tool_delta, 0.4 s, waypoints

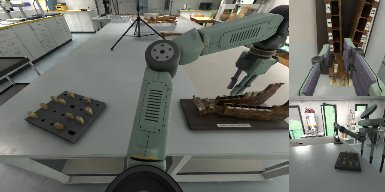R 398 295 368, 1 100 1, 8 0 -100, 26. Base. Head -1 43. Camera 451, 0 68 73, 100 0 0

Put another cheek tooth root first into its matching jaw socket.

R340512501499500511500 B500500500
